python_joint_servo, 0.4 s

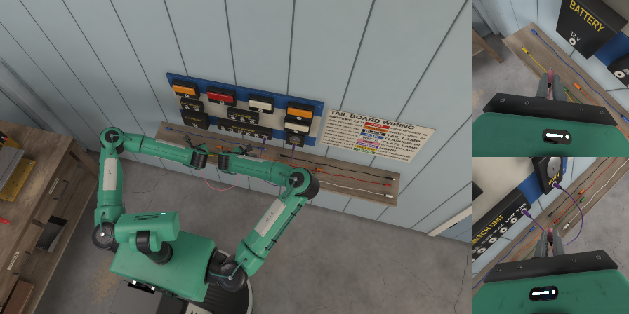R joints 115 27 -121 115 -116 89 -53, 614 -181 213, 57 -44 -70, -62 -79 -1, 11. L joints 98 24 -108 110 -125 101 -55, 615 134 166, 56 45 -70, 62 -78 -1, 10. Torso joints 568. Base. Camera -94 -419 1713, 41 19 -89, 28 -96 -8
right.servo_j([2.015, 0.469, -2.109, 2.000, -2.020, 1.552, -0.932])
right.gripper.move(0.011)
left.servo_j([1.718, 0.412, -1.886, 1.914, -2.183, 1.755, -0.964])
left.gripper.move(0.010)
torso.move(0.568)
base.move(0.000, 0.000, 0.000)

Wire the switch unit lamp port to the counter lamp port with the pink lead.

right.servo_j([2.172, 0.772, -2.176, 2.116, -2.118, 1.300, -1.353])
right.gripper.move(0.000)
left.servo_j([1.734, 0.195, -1.839, 1.805, -2.203, 1.631, -1.143])
left.gripper.move(0.000)
torso.move(0.566)
